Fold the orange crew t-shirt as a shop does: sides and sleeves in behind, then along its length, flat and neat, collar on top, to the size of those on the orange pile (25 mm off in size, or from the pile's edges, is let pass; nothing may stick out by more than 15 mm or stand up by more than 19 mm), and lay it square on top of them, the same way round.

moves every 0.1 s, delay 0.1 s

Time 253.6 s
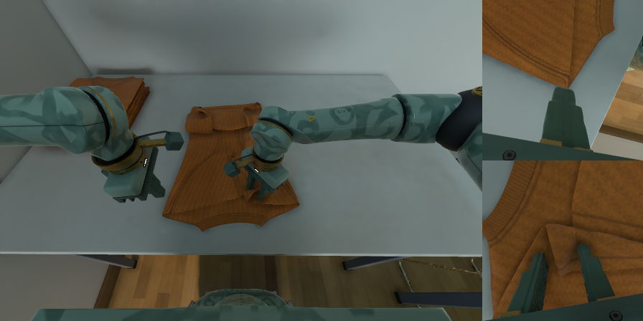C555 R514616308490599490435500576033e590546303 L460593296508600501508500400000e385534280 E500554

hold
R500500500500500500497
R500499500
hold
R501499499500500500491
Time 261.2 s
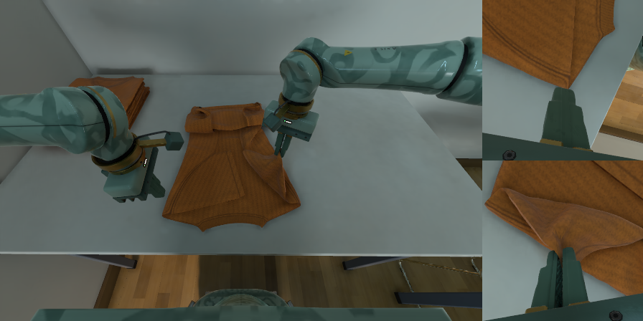C555 R532598328494599487409500542003e598530301 L460593296508600501508500400000e385534280 E500554

R518516515500491500500
R519516515500491500500
R518516514500491500500
R518515514501491500500
R518516515501491500500
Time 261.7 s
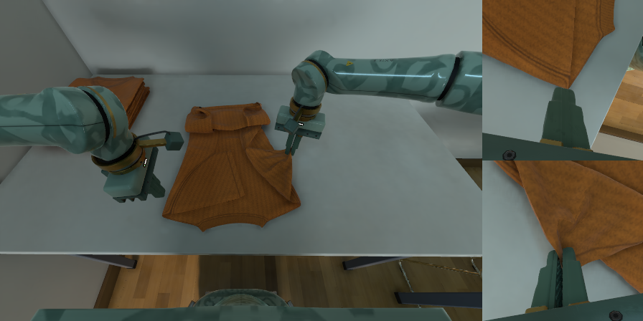C555 R541607336496599487404500527003e599534301 L460593296508600501508500400000e385534280 E500554

R519516515500492500500
R517515514500492500500
R511509508
R504503502501498499500
hold
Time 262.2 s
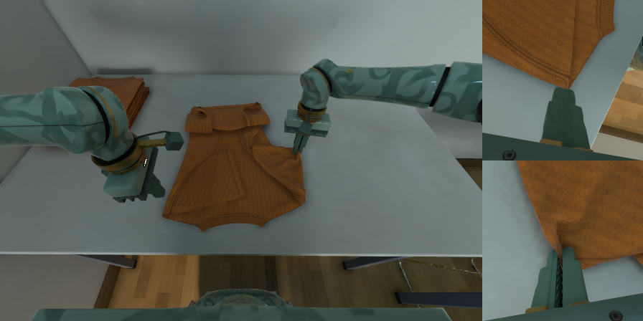C555 R548613342497599486401500517003e599537301 L460593296508600501508500400000e385534280 E500554

hold
R500499500
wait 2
R500502500500500500509 L501501498500500499500
R500505500500500501516 L503504497500500498500
R500504500 L504505497500501498500
